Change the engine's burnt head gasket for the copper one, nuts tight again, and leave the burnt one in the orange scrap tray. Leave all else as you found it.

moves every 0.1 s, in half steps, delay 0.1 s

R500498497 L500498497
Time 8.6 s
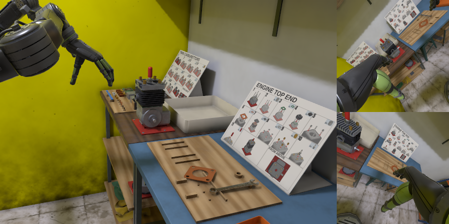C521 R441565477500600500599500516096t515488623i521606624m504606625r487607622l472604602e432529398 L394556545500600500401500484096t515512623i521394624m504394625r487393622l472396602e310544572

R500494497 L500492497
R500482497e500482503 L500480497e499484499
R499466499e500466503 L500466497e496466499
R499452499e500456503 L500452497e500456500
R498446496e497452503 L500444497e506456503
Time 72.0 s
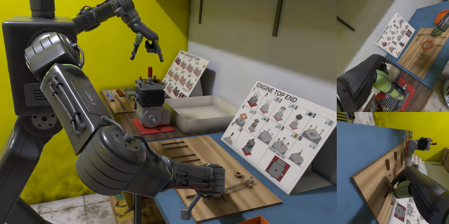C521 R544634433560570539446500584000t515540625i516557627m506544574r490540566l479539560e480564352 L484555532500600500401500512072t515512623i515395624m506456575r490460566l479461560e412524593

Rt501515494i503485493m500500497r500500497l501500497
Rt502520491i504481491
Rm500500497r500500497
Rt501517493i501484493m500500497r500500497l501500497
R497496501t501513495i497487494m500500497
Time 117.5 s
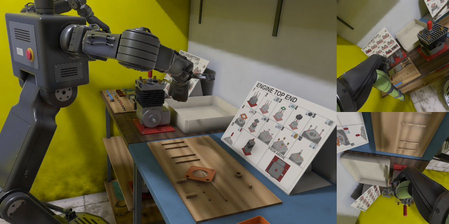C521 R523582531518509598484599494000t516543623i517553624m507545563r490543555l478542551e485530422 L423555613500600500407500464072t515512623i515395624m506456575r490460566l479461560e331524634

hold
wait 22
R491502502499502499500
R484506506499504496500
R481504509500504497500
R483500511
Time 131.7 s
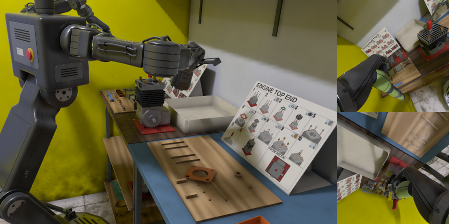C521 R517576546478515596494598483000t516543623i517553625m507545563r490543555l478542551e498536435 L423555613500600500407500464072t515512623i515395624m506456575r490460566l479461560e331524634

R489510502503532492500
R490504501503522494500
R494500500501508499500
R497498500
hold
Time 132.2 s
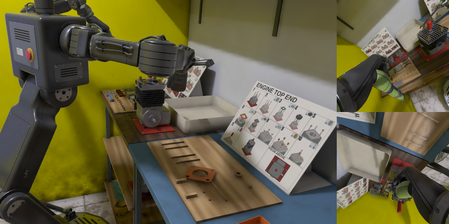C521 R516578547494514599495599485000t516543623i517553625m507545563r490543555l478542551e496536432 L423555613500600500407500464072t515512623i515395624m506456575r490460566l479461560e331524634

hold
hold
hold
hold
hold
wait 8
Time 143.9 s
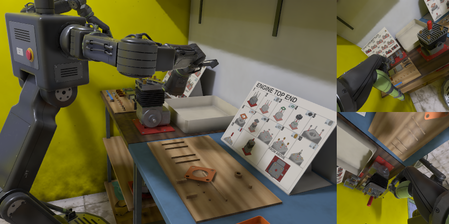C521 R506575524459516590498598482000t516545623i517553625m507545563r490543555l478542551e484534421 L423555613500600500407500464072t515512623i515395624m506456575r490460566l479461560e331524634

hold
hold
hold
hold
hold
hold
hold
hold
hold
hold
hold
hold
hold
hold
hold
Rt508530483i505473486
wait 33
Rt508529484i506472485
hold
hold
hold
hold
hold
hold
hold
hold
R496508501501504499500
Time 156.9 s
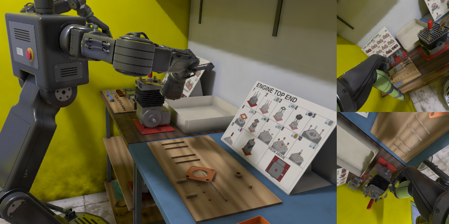C521 R505580525463515592503599485000t514545623i517553625m507545563r490543555l478542551e482533420 L423555613500600500407500464072t515512623i515395624m506456575r490460566l479461560e331524634

hold
hold
hold
hold
Rt506528485
hold
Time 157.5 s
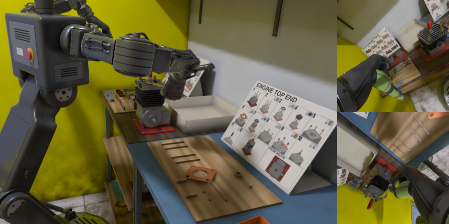C521 R506580525463515592503599485000t515545623i517553625m507545563r490543555l478542551e482533420 L423555613500600500407500464072t515512623i515395624m506456575r490460566l479461560e331524634

hold
hold
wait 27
Rt507528485
hold
hold
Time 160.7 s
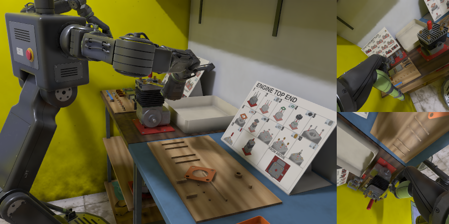C521 R506580525463515592503599485000t515545623i517553625m507545563r490543555l478542551e482533420 L423555613500600500407500464072t515512623i515395624m506456575r490460566l479461560e331524634

hold
hold
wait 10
R515498513499488501500
R531496528496476504500
R537496537495472507500
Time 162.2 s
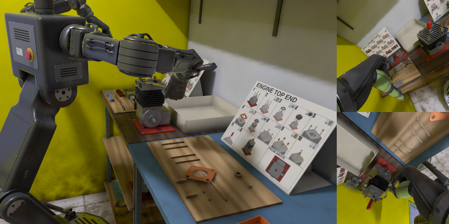C521 R509579527455516588503599484000t515545623i517553625m507545563r490543555l478542551e489534425 L423554613500600500407500464072t515512623i515395624m506456575r490460566l479461560e331524634

R532496535497474506500
R517496522
R503496506500496500500
hold
hold
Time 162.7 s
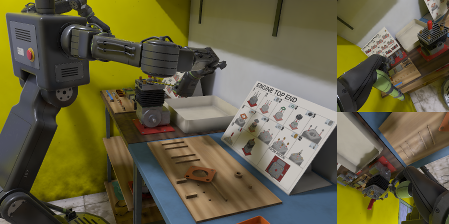C521 R513579532444516581503598482000t515545623i517553625m507545563r490543555l478542551e497536433 L423555613500600500407500464072t515512623i515395624m506456575r490460566l479461560e331524634

hold
hold
R499500501
hold
R497498500
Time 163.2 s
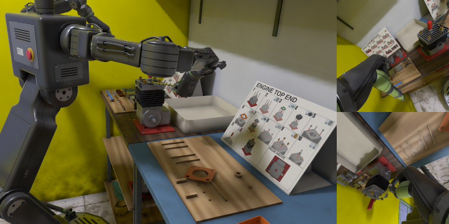C521 R513580532444516581503598482000t515545623i517553625m507545563r490543555l478542551e497536433 L423555613499600500407499464072t515512623i515395624m506456575r490460566l479461560e331524634

hold
hold
hold
hold
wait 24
Rt508529484
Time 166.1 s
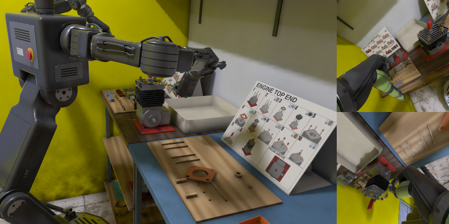C521 R513580532444516581503598482000t515545623i517553625m507545563r490543555l478542551e497536433 L423555613500600500407500464072t515512623i515395624m506456575r490460566l479461560e331524634

hold
hold
hold
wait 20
R491500502504498499500
R487504504507498499500
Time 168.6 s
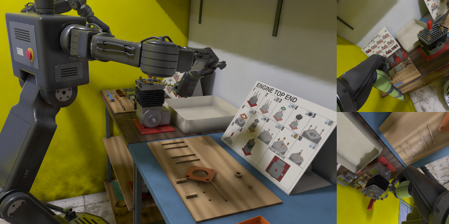C521 R513580532444515581503599484000t516545623i517553625m507545563r490543555l478542551e497536433 L423555613500600500407500464072t515512623i515395624m506456575r490460566l479461560e331524634

R483504505504498499500
R481502506
R483500508
R484498506
R488498505
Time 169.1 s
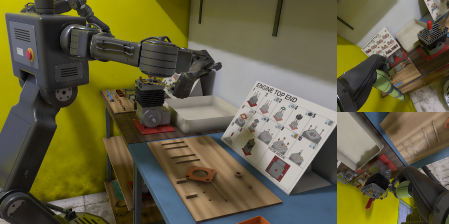C521 R509581534443514581504599485000t516545623i517553625m507545563r490543555l478542551e497536433 L423555613500600500407500464072t515512623i515395624m506456575r490460566l479461560e331524634

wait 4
R494496500
hold
hold
hold
R496496501500498500500
R498496504500488500500
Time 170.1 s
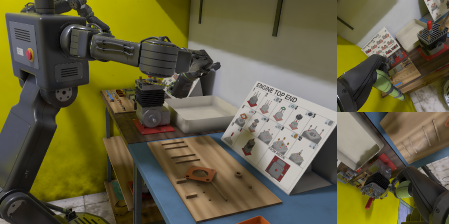C521 R508581534443514581504599485000t516545623i517553625m507545563r490543555l478542551e497536432 L423555613499600500407500464072t515512623i515395624m506456575r490460566l479461560e331524634

R501496507500474500500
R505498512499458501500
R509498516498446504500
R508498517497440503500
R505496517497438503500e552508602
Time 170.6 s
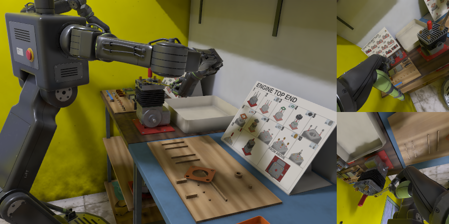C521 R510581535419514557508599486000t516544623i517553625m507545563r490543555l478542551e508539449 L423555613499600500407500464072t515512623i515395624m506456575r490460566l479461560e331524634

R503496519497438503500e543504604
R500496521497440503500t506530484i506472484e536502608
R502496523499454501500
R504496529500470500500
R507498531500480500500
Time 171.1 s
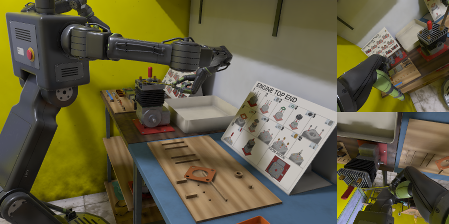C521 R513581539402514512513599489000t516543623i517552624m507545563r490543555l478542551e516540473 L423555613499600500407500464072t515512623i515395624m506456575r490460566l479461560e331524634

R507498534501486501500
R507498537501488501500
R504498537500490500500
R500496530501492499500
R495496521501494499500
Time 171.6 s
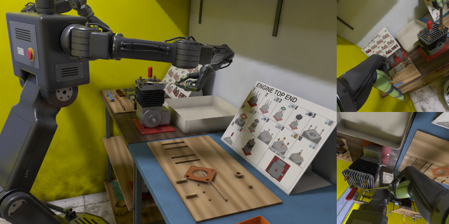C521 R517581548401514501514599491000t516543623i517552624m507545563r490543555l478542551e517540487 L423555613499600500407499464072t515512623i515395624m506456575r490460566l479461560e331524634

R491496505500500500500
R489498491499508501500
R496498490i506473485
R507494496
R518486499500500500500
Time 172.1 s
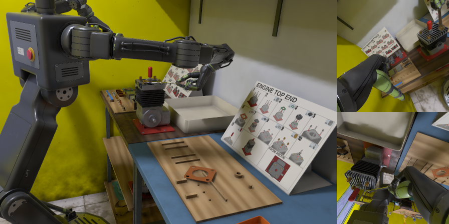C521 R517580548401514503514599491000t517543624i517552624m507545563r490543555l478542551e517541487 L423555613500600500407500464072t515512623i515395624m506456575r490460566l479461560e331524634

R526478496500502500500
R519466483500510500500
R509456465500520500500
R493450442500532500500
R479446427501542501500t504532482
